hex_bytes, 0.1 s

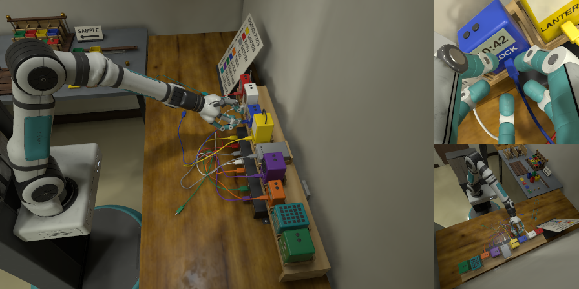R 77 770 751, 86 50 11, -50 86 -6, 39, tips 0 -27 147, 25 -8 147, 16 22 146, -16 22 147, -26 -8 146. Base. Camera 906, 1 78 63, 100 -1 0

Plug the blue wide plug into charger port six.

8038A76EC800800800C19800800800800800800800800800800800800800800800800800800
